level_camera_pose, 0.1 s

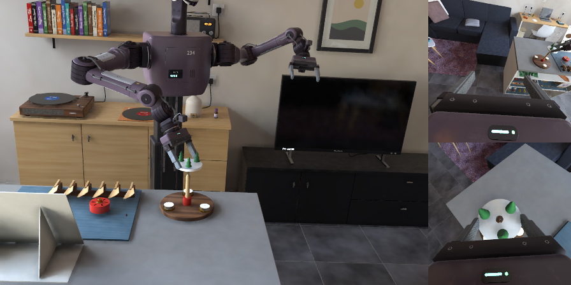R -64 664 1515, 49 79 -37, -59 0 -81, 91. L 447 435 2033, -1 53 -85, -100 -5 -2, 110. Base. Camera 855, 2 36 93, 100 -5 0
R484666629549579463441500419091 L612609758499553415400495498110 B500500500

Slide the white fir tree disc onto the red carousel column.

R484671629549579463441500419082
